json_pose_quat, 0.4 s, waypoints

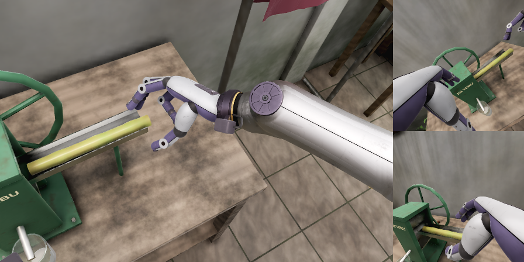R 627 34 358, 2 70 -72, 97 16 18, 70, tips 16 8 137, 26 94 138, 6 95 138, -11 31 88. L 486 302 424, 0 0 -100, -99 -13 0, 106, tips 17 12 136, 28 -115 137, 5 -116 138, -18 -116 134. Camera 314 122 915, 42 -26 -87, -36 -93 11
{"right": {"position": [0.627, 0.034, 0.358], "rotation": [0.224, -0.573, -0.728, -0.302], "gripper": 0.070, "thumb": [0.016, 0.008, 0.137], "index": [0.026, 0.094, 0.138], "middle": [0.006, 0.095, 0.138], "ring": [-0.011, 0.031, 0.088]}, "left": {"position": [0.486, 0.302, 0.424], "rotation": [0.000, 0.753, -0.658, 0.000], "gripper": 0.106, "thumb": [0.017, 0.012, 0.136], "index": [0.028, -0.115, 0.137], "middle": [0.005, -0.116, 0.138], "ring": [-0.018, -0.116, 0.134]}}

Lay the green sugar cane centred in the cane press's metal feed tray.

{"done": true}
